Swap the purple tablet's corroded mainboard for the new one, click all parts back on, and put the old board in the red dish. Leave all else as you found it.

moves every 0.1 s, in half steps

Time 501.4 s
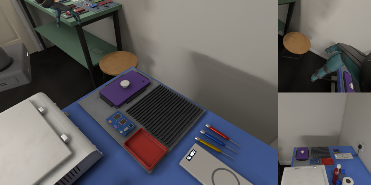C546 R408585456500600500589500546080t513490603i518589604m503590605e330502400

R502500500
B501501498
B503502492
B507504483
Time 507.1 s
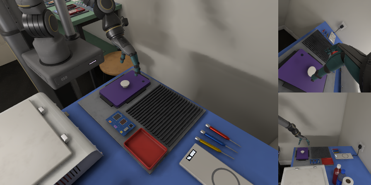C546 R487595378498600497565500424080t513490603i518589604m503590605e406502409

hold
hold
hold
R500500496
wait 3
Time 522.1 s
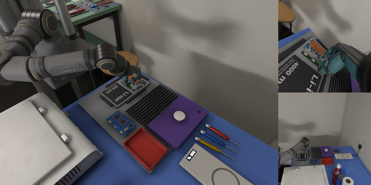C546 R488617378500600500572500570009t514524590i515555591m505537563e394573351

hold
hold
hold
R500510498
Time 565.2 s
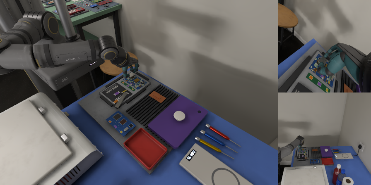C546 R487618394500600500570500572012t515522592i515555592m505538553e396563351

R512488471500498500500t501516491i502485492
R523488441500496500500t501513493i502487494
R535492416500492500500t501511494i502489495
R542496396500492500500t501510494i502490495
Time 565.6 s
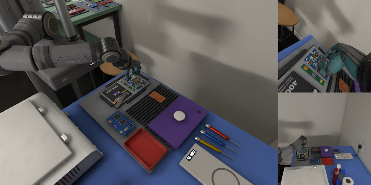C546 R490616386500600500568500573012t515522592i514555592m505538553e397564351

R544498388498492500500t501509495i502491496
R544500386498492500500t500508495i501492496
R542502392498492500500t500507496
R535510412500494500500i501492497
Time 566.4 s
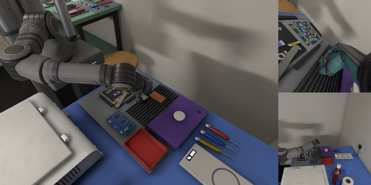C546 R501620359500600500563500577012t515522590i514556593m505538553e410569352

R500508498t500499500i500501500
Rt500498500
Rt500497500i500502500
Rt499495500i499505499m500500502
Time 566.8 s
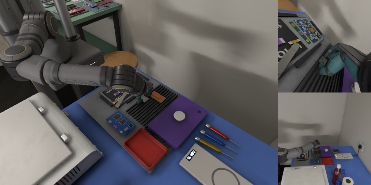C546 R501621359500600500563500577014t515521590i514557593m505538553e410570352

Ri499506499m500500505
Ri500504499m500498506
Rm500499506
Rm500500505
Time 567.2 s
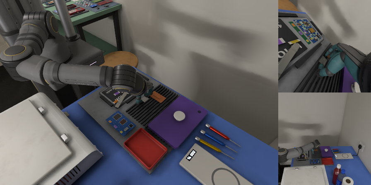C546 R501621359500600500563500577020t514517590i514562592m505536559e410570352

hold
hold
R498482504t500501500i500499500
R495468512t499504500i500496499m500500499
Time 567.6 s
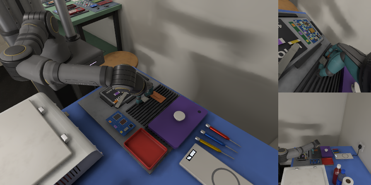C546 R501620359500600500563500577020t514517590i514562592m505537562e410569352

R488468541500502500500t500501500i500499500m500500501
R480478573500506500500t500503499i500497499m500499500
R471490599500508500500t500499500i500499500m500500501
R468496610500510500500t500502499i500497499m500500499
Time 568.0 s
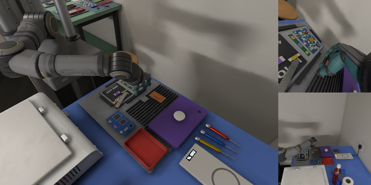C546 R498616369500600499565501576016t514519590i514559591m505536562e405565351

R468500608500510500500t500500501i500501501m500500501
R471502599502508500500e474478499
R478508571502506500500m500500501
R487514545
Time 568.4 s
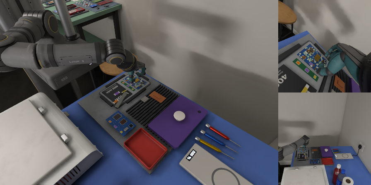C546 R493617385500600499569501572016t514519591i514560592m505536563e401561351

hold
R498508508
hold
hold
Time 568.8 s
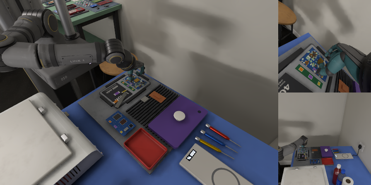C546 R492618388500600500570500572016t514519591i514560592m505537563e401561351

hold
R500508500
R500516500500502500500
R500520500
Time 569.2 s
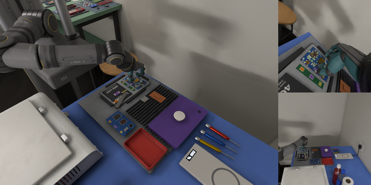C546 R492620388500600500570500572016t514519591i514560592m505537563e401561351

R500518498
R500512498
hold
R500502500
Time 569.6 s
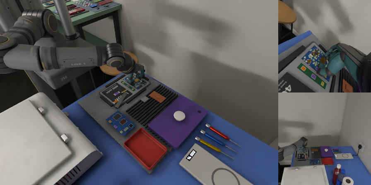C546 R492622388500600500570500571016t514519591i514560592m505537563e401562351

Rt500503500i500497500
Rt501505500i501495500
hold
Ri500495500
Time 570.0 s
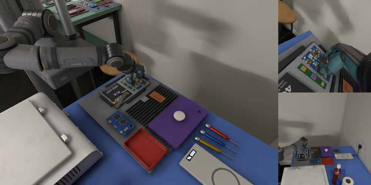C546 R492622388500600500570500571010t515523591i515555592m505537563e401562351

Rt499497500i500495500
Ri500495500
Rt500502498i501497498m500500499
Rm500500498
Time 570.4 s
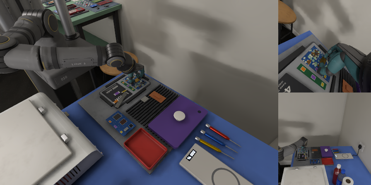C546 R493622388500600500570500571010t514522590i515553592m505537562e401562351

Rt501505498i501496498
Rm500500498
Rm500500498
Rt500504499i501494498
Ri501493497
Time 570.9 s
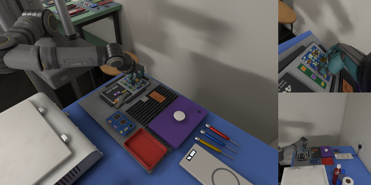C546 R492622388500600500570500571009t514523590i515554592m506537559e401562351

Rt500505498m500500499
hold
Rt500507497i501491496m500500499
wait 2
Rt501508496i502490495m500500499
hold
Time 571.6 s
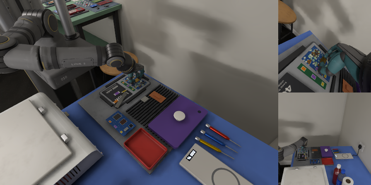C546 R492622388500600500570500571009t514524590i515554592m506537558e401562351

Rt501510496i502488494m500500498
hold
hold
Rt501512495i502487493
hold
Rt502513494i503486492m500500499
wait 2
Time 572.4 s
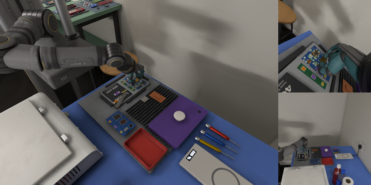C546 R492622388500600500570500571009t514524590i515554592m506537556e401562351

Rt502515493i503484491
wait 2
Rt501516492i503483490m500501499
hold
Rt502517491i504482489
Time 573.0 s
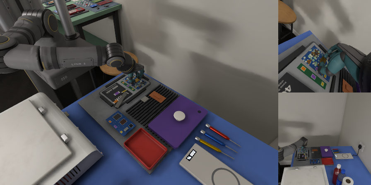C546 R492622388500600500570500571009t514524591i515554592m506538555e401562351

hold
Rt502519490i504481488m500500499
hold
hold
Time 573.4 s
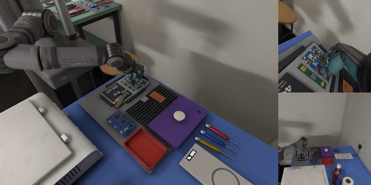C546 R492622388500600500570500571009t514524591i515554592m506538554e401562351

R500494500t502520489i504480487m500500499
R500488500
R500480500
R500476498
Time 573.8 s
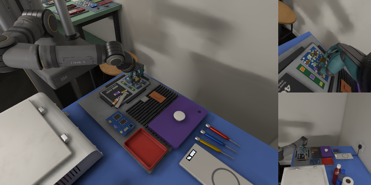C546 R492620388500600500570500571009t514524591i516553592m506538553e401561351

R500480498
hold
hold
hold
hold
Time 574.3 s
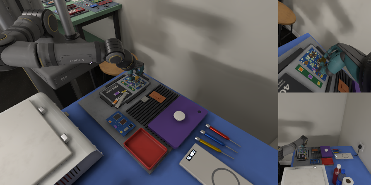C546 R492618388500600500570500571009t514524591i516553592m506538553e400560351

R505494486t502517490i503484490
R512488471t501514492i502486492
R525488439t501511494i502488494e510520499
R537494414500502500500t500510495i502490495
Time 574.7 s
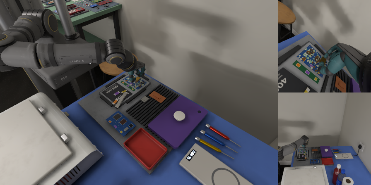C546 R494617384500600500570500571009t515523591i515553592m506538553e401561351

R544498394t501509495i502491495
R548500386t500508496i501492496
R548500384500502500500t500507496
R546502390e556524509
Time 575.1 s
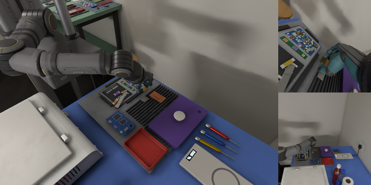C546 R502617366499600500571500571009t515523591i515553592m506538553e408565352

R537510410500504500500i501493497
R526520433t500506497
R516524461
R507522482t500504498i501495498
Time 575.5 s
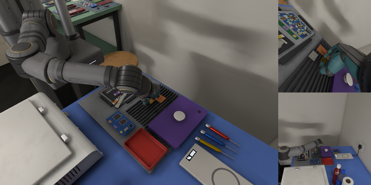C546 R507619353499600501572500570009t515523591i515553592m506538553e415568353

R502516494t500502499i500498499
Rt500499500i500501500
Rt500498500i500502500
Rt500497500i500503500
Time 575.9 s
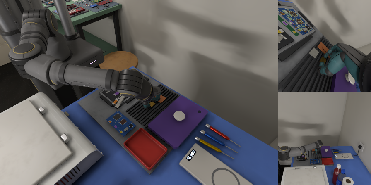C546 R507621353499600501572500569010t514523591i515554592m506538553e416569353

Rt499495500i499506500m500499503
Rt499497500m500499506
Rm500499506
Rm500500505
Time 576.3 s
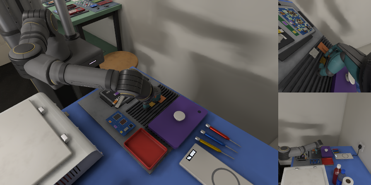C546 R507621353499600500572500569017t514519591i514559592m506536558e416569353

Rm500500504
hold
hold
R496482500500498500500t500495499i500505499
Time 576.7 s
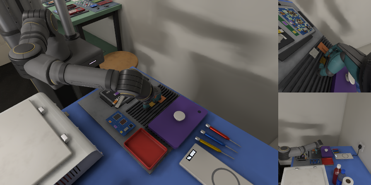C546 R507621353499600500572500569017t513519591i514560592m506536562e416569353

R486466503500494500500t499491500i499510499
R457466510500484498500t499491500
R427478516500472498500
R401490521500462500500
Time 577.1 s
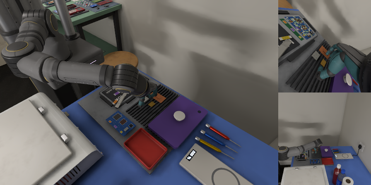C546 R502617354500600500567500575030t513510591i513569591m506536562e411567352

R391496524500458500500e420506490
R393500524500458500500e424508494
R401500523500462500500e432508496
R423502518500470500500e452504499
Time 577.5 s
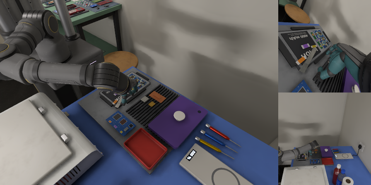C546 R485616358501600500548500588031t512509591i513570591m506536562e398568351

R447504513502478500500e468504500
R472504506e482504501
Re496504500
R496500500500498502500
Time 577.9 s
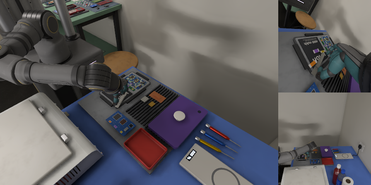C546 R478617359501600500539499592031t512509591i513570591m506536562e394568351

R498500500
hold
hold
R500510500500498500500
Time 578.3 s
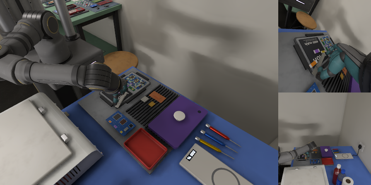C546 R478617359500600500539500592031t512509591i513570591m506536562e394568351

R500518502500496500500
R498524502
R498522500500496502500
hold
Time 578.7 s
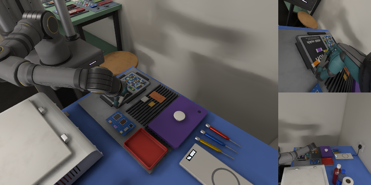C546 R477621359500600500537500593031t512509591i513570591m506536562e394569351

hold
R500502500500500500500
hold
Rt501505500i501495501
hold
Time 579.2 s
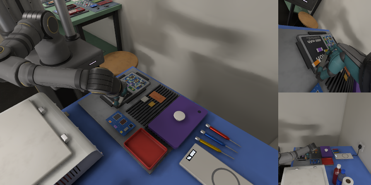C546 R477621359500600500537500593031t512509591i513569591m506536562e395569351

Ri500495500
Rt501505500i500495500
Rt500499500i500495500
Ri501495500
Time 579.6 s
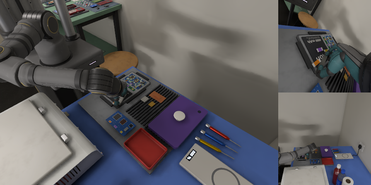C546 R477621359500600500537500593024t513514591i513563591m506536562e395569351

Rt500500499i500499500
Rt500505499i500498499m500500499
Rm500500498
Ri500497499m500500497
hold
Rm500500498
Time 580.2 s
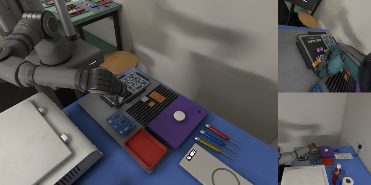C546 R477621359500600500537500593023t513514591i513563591m506536559e395569351

Rm500500498
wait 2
R504500498
R506500498
R508498496
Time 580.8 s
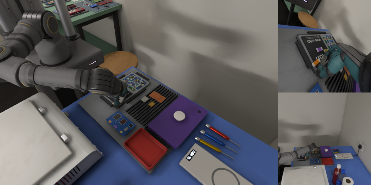C546 R478621359500600500537500593023t513514591i513563591m506536557e395569351

R510496497
R510482499500504500500
R512470501500510500500t501504499i501495499
R518470505500524500500t500505499i501494499m500501499e492490500
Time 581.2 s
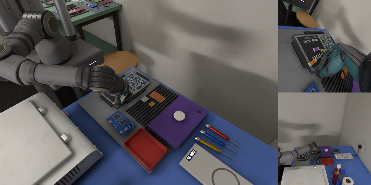C546 R480618359499600500540500592023t514514591i514563591m506536557e396568351

R526482509500536500500
R531492514500544500500t500507499i501492498m500500498
R535498514500548498500
R535500514500548498500t500508498i501491497m500500498
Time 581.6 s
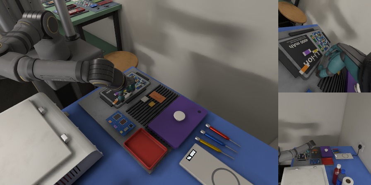C546 R485617361499600500561500579023t514514591i514563592m506537555e395567351

R535500514500548498500
R535498514500548500500e494482502
R537498514500550500500t500509498m500501498
R537500514500550500500
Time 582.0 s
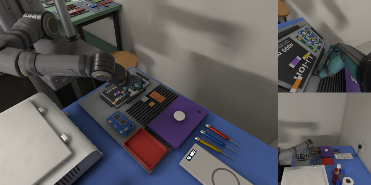C546 R491617363499600500581501559024t513514591i513563592m506538554e394563351

R537500514500550498500
R535498514500550498500
R535498514500550498500e520448507
R535498514500548500500e526444509
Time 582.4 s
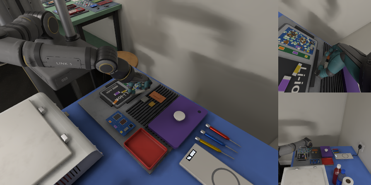C546 R497617366499600500594501534024t513514591i513563592m506538553e396556352

R535500514500548500500e535438514
R535500516500550500500e539436518
R537498514500550498500e547432525
R537498516500550498500e552436529
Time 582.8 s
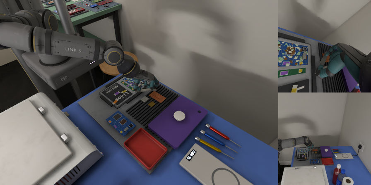C546 R503617368499600500600501507024t513514591i513563592m506538553e402545355

R537498514500550498500
R537498514500550498500
R535498514500550498500
R535498514500550498500
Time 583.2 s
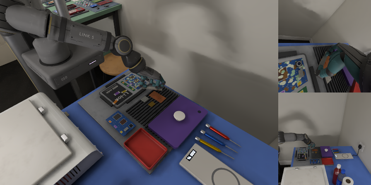C546 R509617371500600500598500479024t513514591i513563592m506538553e412537360

R535498514500550500500
R537498514500550500500
R537498514500550500500
R535498514500550498500e557510521
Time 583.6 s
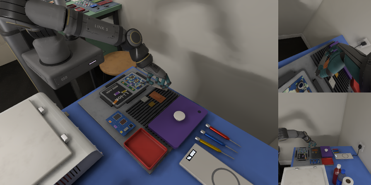C546 R515617373499600500588501452024t513514591i513563592m506538553e421536364

R535500514500550498500
R531506512500544500500
R526514509500536500500
R516522507500522500500
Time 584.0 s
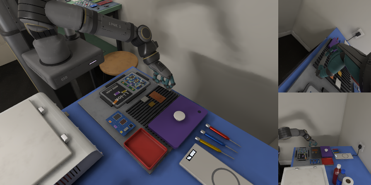C546 R520618375499600500574501432024t513514591i513563592m506538553e430538367

R506524502t500507498i501493498
R500518500t500502499i500498499
Rt500499500i500501500
Rt500498500
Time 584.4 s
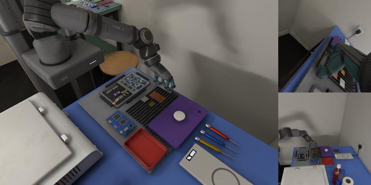C546 R520621375500600500572500430024t513514591i513563592m506538553e433540368

Rt499497500i500502500
R500500498t499496500i499505500m500500501
Rt499496501i499506500m500499503
Rt499498500m500498506
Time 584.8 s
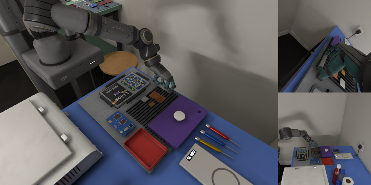C546 R521621375500600500572500430031t512510591i513568592m506538554e433540368

Rm500498506
Rm500500506
Rt501500500
Rm500501503
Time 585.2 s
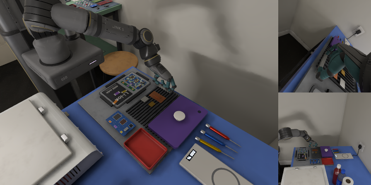C546 R521621375500600500572500430031t512509591i513570592m506537561e433540368

hold
hold
R494482502t500503499i500496500
R484468505t501509499i501490500
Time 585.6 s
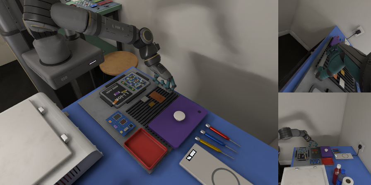C546 R520620375500600500572500430029t513511591i513568592m506537562e433540368

R453466517t501511499i501489500e464466496
R420478530t501509500i501493500e448458495
R400492539500502500500t500502500i500499499m500500499e440454497
R398500538t499495500i500498500m500499500e444458499
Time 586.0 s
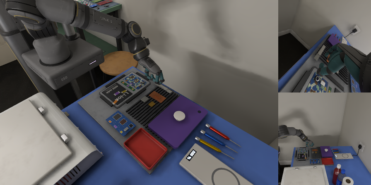C546 R508616380500600500572500430016t514519591i514560591m506537562e425533368

R422508530t501500500i500496500
R449514519t500501500
R475514509t501503500
Rt500504500i500499500
